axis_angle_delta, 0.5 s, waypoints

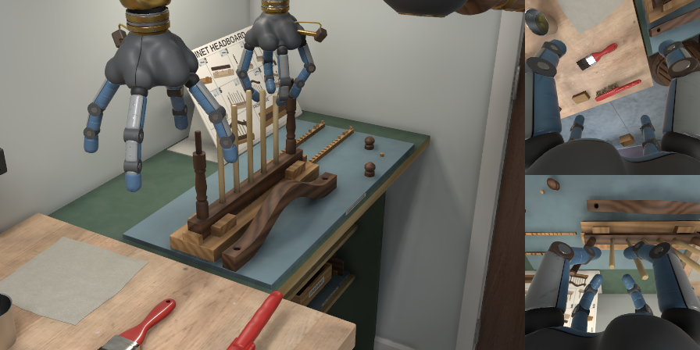R 665 -150 257, 0 0 -100, 91 41 0, 64, tips 0 -42 179, 42 0 178, 0 42 179, -41 0 178. L 746 382 350, 0 0 -100, 0 -100 0, 195, tips 0 110 179, 110 0 179, 0 -110 179, -110 0 179. Base. Camera 399 1294 777, 18 -88 -44, -98 -20 -1

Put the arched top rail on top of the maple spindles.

right position: -1.6 4.6 8.3; rotation: 0.05 0.67 -0.74 0.3; gripper: 6.4; thumb: 0.0 0.0 0.0; index: 0.0 0.0 0.0; middle: 0.0 -0.1 0.0; ring: 0.0 0.0 0.0
left position: 0.0 0.0 0.0; rotation: 0.89 0.45 -0.04 0.1
base: 0.0 0.0 0.0
